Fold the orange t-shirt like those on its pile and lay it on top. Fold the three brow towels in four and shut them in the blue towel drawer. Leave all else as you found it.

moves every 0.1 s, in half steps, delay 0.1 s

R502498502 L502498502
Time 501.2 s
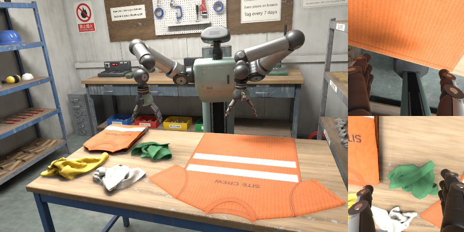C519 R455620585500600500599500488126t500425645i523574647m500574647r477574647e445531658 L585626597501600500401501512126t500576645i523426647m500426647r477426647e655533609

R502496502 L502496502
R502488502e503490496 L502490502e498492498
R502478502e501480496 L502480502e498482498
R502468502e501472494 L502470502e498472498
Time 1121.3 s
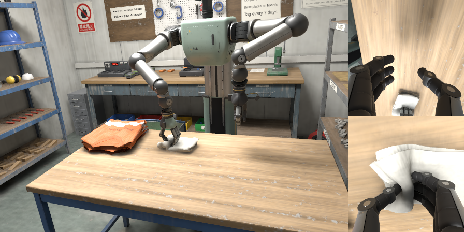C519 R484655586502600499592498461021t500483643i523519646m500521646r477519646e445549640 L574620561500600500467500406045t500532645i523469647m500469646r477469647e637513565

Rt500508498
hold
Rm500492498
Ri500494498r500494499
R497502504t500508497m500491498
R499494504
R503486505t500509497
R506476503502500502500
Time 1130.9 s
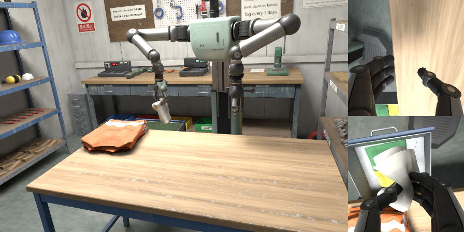C519 R470627686500600500592500462015t500485644i523514646m500518647r477515646e430517735 L578620596500600500458500409045t500532645i523469647m500469646r477469647e642513594

hold
hold
hold
hold
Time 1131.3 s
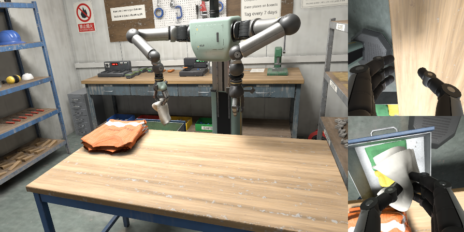C519 R470627686500600500592500462015t500485644i523514646m500518647r477515646e430517735 L578620596500600500458500409045t500532645i523469647m500469646r477469647e642513594

R499516504500498500500
R497534508e497528504
R496550509e499546508
R494558511e501544504
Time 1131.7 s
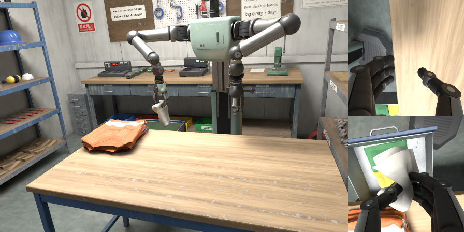C519 R470631687500600501593500462015t500485644i523514646m500518647r477515646e430520735 L578620596500600500458500409045t500532645i523469647m500469646r477469647e642513594

R492564513498498500500e504538503
R492564513e504532499
R492562513e504536503
R490556512e503542515
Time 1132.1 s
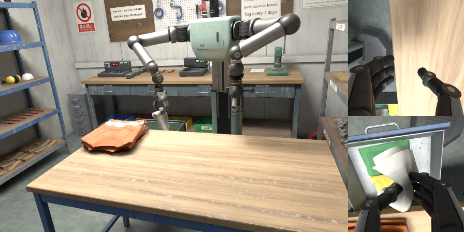C519 R468646689501600500593500463015t500485644i523514646m500518647r477515646e430528736 L578620596500600500458500409045t500532645i523469647m500469646r477469647e642513594

R481546513500498502500e503534517
R475540516
R467534516
R460532519
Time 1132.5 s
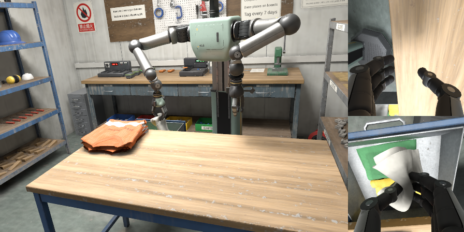C519 R463656692500600500593500464015t500485644i523514646m500518647r477515646e431536738 L578620596500600500458500409045t500532645i523469647m500469646r477469647e642513594

R456530520498498500500
R456530518
R458530517
R463530514500498500500
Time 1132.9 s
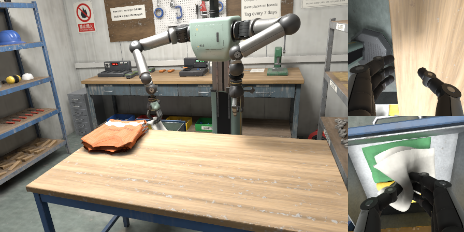C519 R453664695500600500594500465015t500485644i523514646m500518647r477514646e431537743 L578620596500600500458500409045t500532645i523469647m500469646r477469647e642513594

R470532511
R475534512e506524501
R478534510
R478536510
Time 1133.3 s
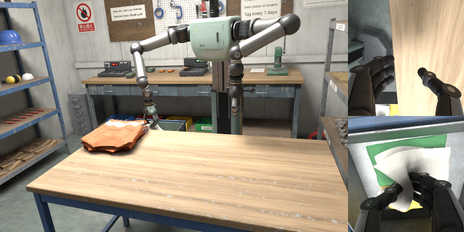C519 R447671698500600500594500466015t500485644i523514646m500518647r477514646e432541744 L578620596500600500458500409045t500532645i523469647m500469646r477469647e642513594

R480534509r500495499
R484532509
R487530506
R493528505
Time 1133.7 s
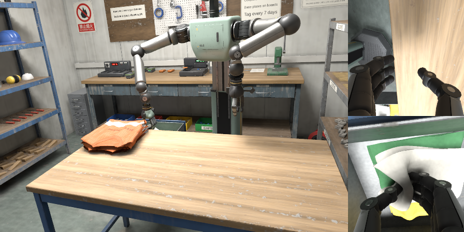C519 R442679699500600500594500466015t500485644i523514646m500518647r477514646e433545743 L578620596500600500458500409045t500532645i523469647m500469646r477469647e642513594

R495522503
R498520502
R498518502
R500516502
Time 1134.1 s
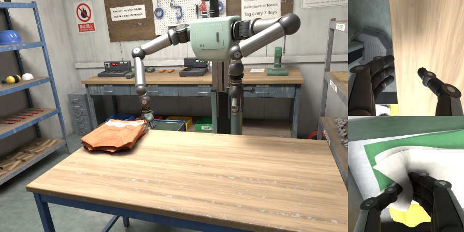C519 R441684700500600500594500466015t500485644i523514646m500518647r477514646e434548741 L578620596500600500458500409045t500532645i523469647m500469646r477469647e642513594

R499512504
R500510502
hold
hold
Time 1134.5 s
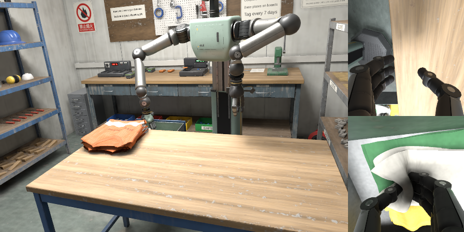C519 R441686700500600500594500466015t500485644i523514645m500518647r477514646e435550740 L578620596500600500458500409045t500532645i523469647m500469646r477469647e642513594

hold
R500504502
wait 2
Rt500507498i500498500m500493498r500497499
R499502504t500500499i500502501m500497499r500501500
R497502504t500494501i500506501m500502500r500506501
R495504503t500496501i500504501m500500499r500504501
Rt500493501i500508501m500503500r500507501
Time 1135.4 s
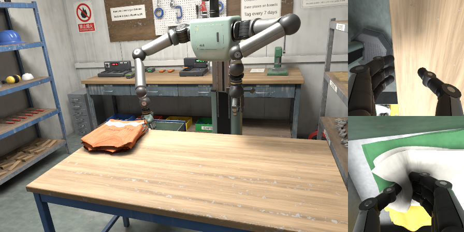C519 R440686700500600500594500466020t500482644i523516646m500519647r477517646e435550740 L578620596500600500458500409045t500532645i523469647m500469646r477469647e642513594

R497502504t500495501i500506501m500501500
R497502504t500492500i500510501m500505500r500509500
R497502504t500495500i500508501m500502500r500506500
R497502504t500494500i500511501m500505500r500508500
